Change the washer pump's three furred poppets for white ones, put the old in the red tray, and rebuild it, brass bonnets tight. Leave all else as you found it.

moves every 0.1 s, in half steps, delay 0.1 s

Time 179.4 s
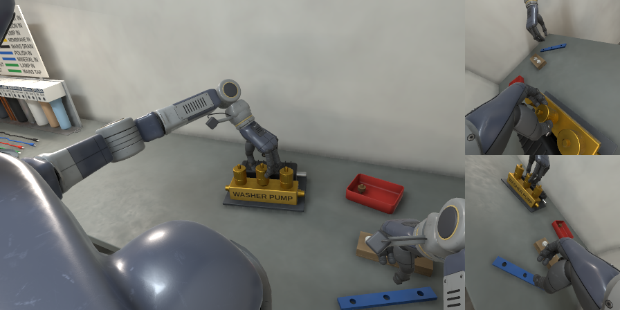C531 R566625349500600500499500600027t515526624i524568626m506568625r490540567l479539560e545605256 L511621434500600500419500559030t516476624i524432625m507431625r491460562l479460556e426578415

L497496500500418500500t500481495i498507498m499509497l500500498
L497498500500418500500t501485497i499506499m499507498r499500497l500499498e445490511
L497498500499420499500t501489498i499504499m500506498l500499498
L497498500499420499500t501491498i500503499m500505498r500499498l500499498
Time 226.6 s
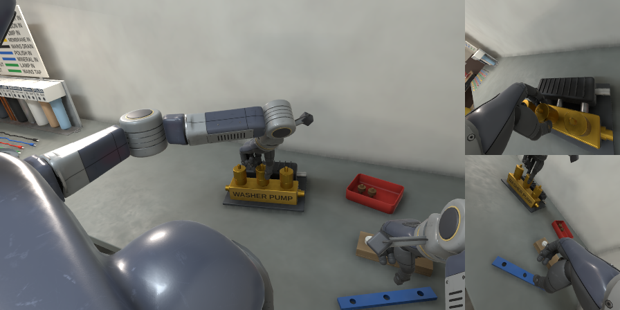C531 R566625349500600500499500600028t515526625i524568626m507569626r490541566l478539559e545605256 L511622434500600500538500407031t516476624i523430625m506430625r490460565l479461558e445570405

L497498500499604499500t501472491i499515496m500516495r500500497l501499497
L499498499499606499500r500500497e398500540
L499498499500606497500t501475492i498513497m500514495r500500497l501499498
L497498497501600499500t501479494i498510498m500511496r500500497l500500498e421514519
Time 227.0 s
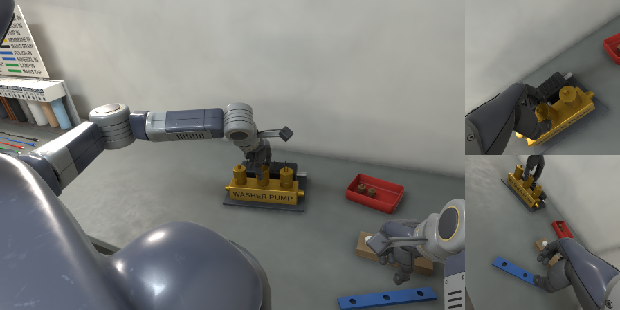C531 R566625349500600500499500600028t515526625i524568626m507569626r490541566l478539559e545605256 L511622434500600500460500408030t515475624i525430625m506431625r490460561l479460555e424569416

L498498496500592500500t501483496i498508498m500509497l500500498e439504511
L498498496500586500500t500487497i499507499m500508498r500499497l500500498
L497498497499580499500t501489498i499506499m501507498l500499498e473522502
L497498497499576499500t501490498
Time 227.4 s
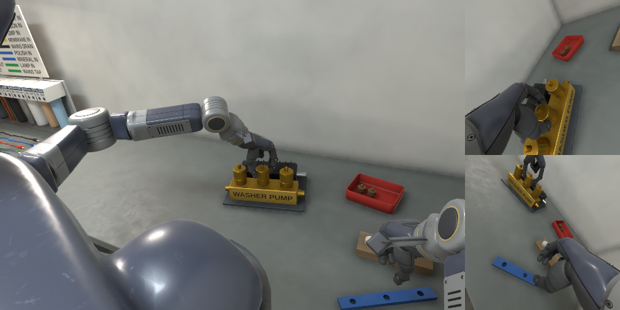C531 R566625349500600500500500600028t515526625i524568626m507569626r490541566l478539559e545605256 L511622434499600500411499455031t514475624i524430625m505430626r490459558l479460552e410571420

L498498496500578500500r499499499
L498500496500580500500t501490498i499505499l500499499
L497500497500580500500r500498499
L497500497500582500500
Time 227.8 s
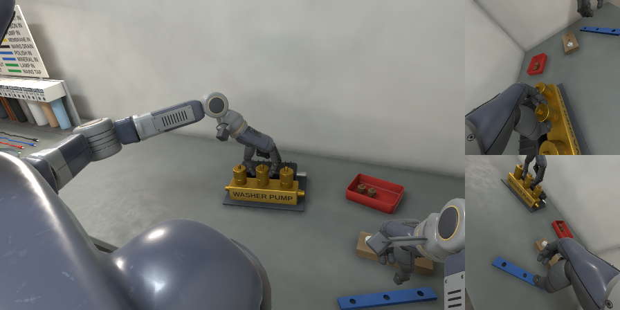C531 R566625349500600500499500600028t515526625i524568626m507569626r490541566l478539559e545605256 L511622434500600500401500513031t514476624i523430625m506430626r490458556l478458551e411578419

L497500497500586500500t501492498i500504499m500506498e584486481
L496498496500564500500t500496499i500502499m500503499
L496498496500528500500t500499500i500499500m500499500r500501500
L497498497500486500500t500501500i500498500m500498500
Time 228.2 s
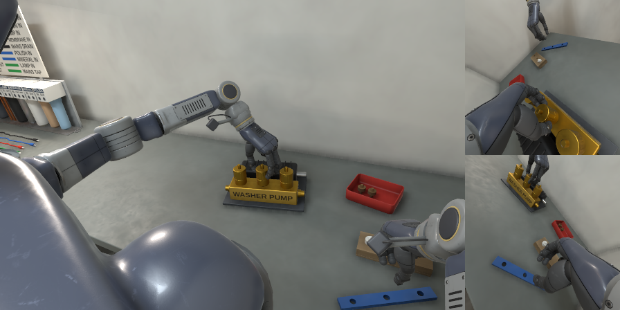C531 R566625349500600500500500600028t515526625i524568626m507569626r490541566l478539559e545605256 L512622434500600500420500560033t514478624i524431625m506430625r490457556l478458551e425577415

L496498499503444500500t500502500i500496500m500496500
L496500499501420499500t501502500i500495500m500496500
L496498499499418499500t501504500m500496500r500501502l500502502e432496513
L499498499499420499500t501503500r500501506l500502505
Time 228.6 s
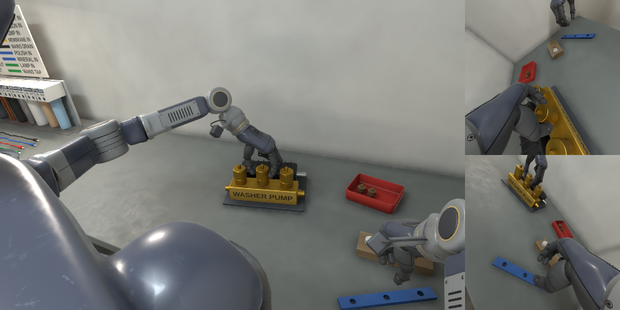C531 R566625349500600500499500600028t515526625i524568626m507569626r490541566l478539559e545605256 L511623434500600500402500521040t514480625i524426625m506426625r490458556l478458551e415579418

L499498499500420500500r500501505l500501504
L499498499500422500500l500500502
L499498499500424500500r499500502l501502503
L499498499499420499500
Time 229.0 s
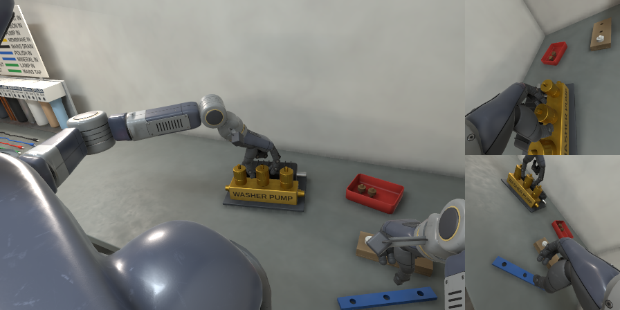C531 R566625349500600500499500600028t515526625i524568626m507569626r490541566l478539559e545605256 L511622434500600500407500462043t515482624i524425625m506424625r491459561l478460555e408573420

L499498499499414499500r500500502l501501503
L499500499500408500500r500500502
L497500500500400500500r500500502e584484481
L499498501500394500500r500500502l500499501
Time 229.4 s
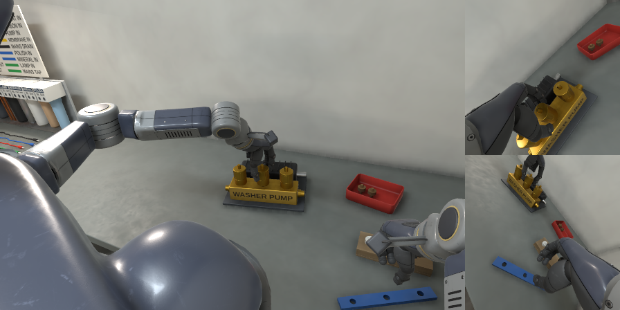C531 R566625349500600500499500600028t515526625i524568626m507569626r490541566l478539559e545605256 L511623434500600500451500413043t515483624i524425625m506424625r490459564l479462559e417569418

L497498500500392500500e604498461
L497500497499394501500t500495500i500504500m500505500
L497500497499400501500
L494502497499408501500t500495500i500504500m500505500e593506437
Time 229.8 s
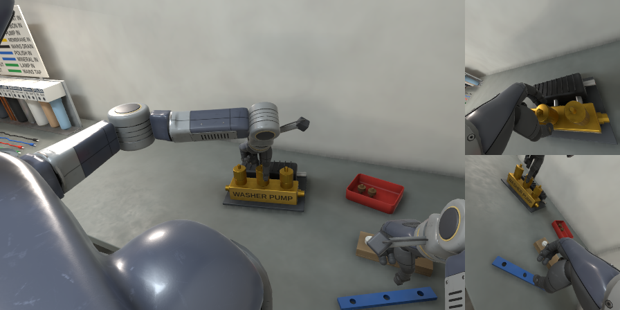C531 R566625349500600500500500600028t515526625i524568626m507569626r490541566l478539559e545605256 L512622434501600500538500407037t515479625i524428625m506428625r490459566l479461559e443569407

L494502497499442501500t500496500i500504500m500504500
L496500496500484500500t500492499m500504499
L496500499500532500500t502479494i499510498m500510496r500500497l500500498
L496498499500572500500t503470489i498515496m499515494l501500497e437494548
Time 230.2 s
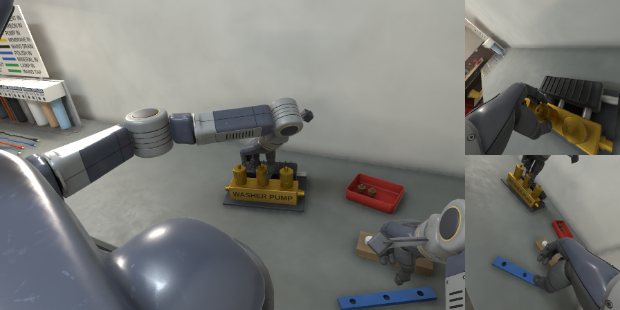C531 R566625349500600500500500600028t515526625i524568626m507569626r490541566l478539559e545604256 L512622434500600500557500417032t515476624i524429626m506430626r490459566l479461559e449569402

L496498499500594500500t502475491i498513496m499512495r500500497
L497498500500602500500t501477493i498514497m500513496r500500497l501499497e403492551
L497498500499606499500t500479494i498513497m500512496
L499498499499606499500t500480494i499512497r500500497l500500498e400504535
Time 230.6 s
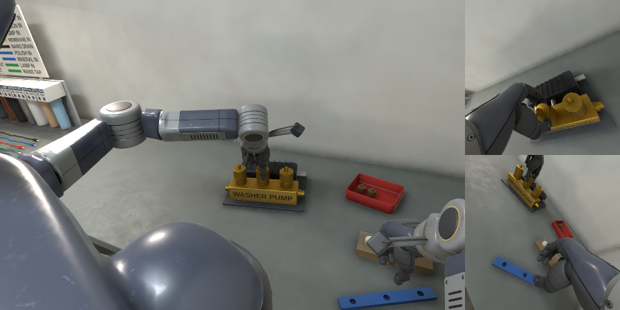C531 R566625349500600500499500600028t515526625i524568626m507569626r490541566l478539559e545605256 L511623434500600500488500401030t516475624i524430625m506431625r490459561l479460555e432567413

L497498497500602500500t500482495i499510498m500509497r500500497l500500498
L497498497500596500500t499485496i499509498m501508498l500500498e430504516
L497498497499588499500t499487497i499508498m501507498r500499498l500499498
L498498496499582499500t499488497r500499498e463520504
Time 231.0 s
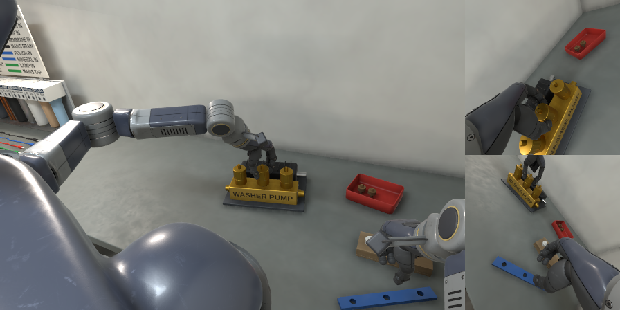C531 R566625349500600500500500600028t515526625i524568626m507569626r490541566l478539559e545605256 L511623434499600500418499443030t515475624i524430625m506430625r490459558l479460552e410569420

L497498497499578499500t500489498l500499499
L497498497499578499500i499507499r499499499l500499499
L497498497499578499500
L497498497500578500500m500507498r500499499
